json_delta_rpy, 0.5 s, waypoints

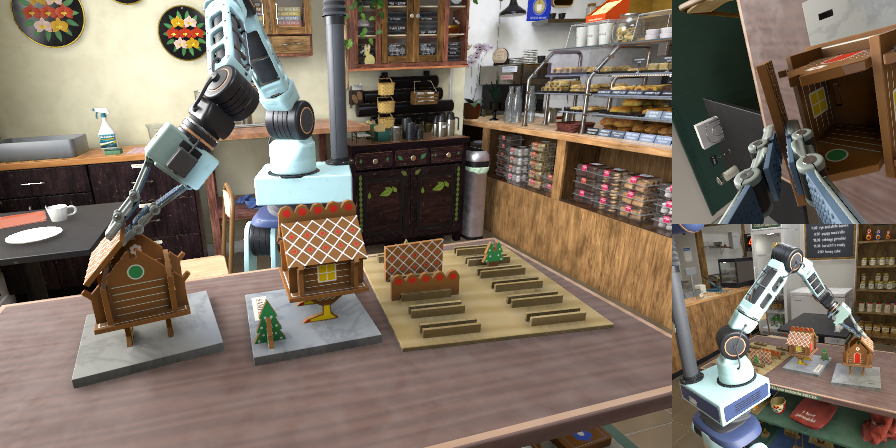R 623 -225 212, 28 -65 -71, -28 65 -70, 7. Base. Camera 1284 114 427, -95 0 -31, 1 100 -4

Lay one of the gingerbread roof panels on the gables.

{"arm": {"position": {"x": 0.1, "y": -0.3, "z": -11.3}, "rotation": {"roll": -0.1, "pitch": 0.0, "yaw": 0.0}, "grip": 0.00}}
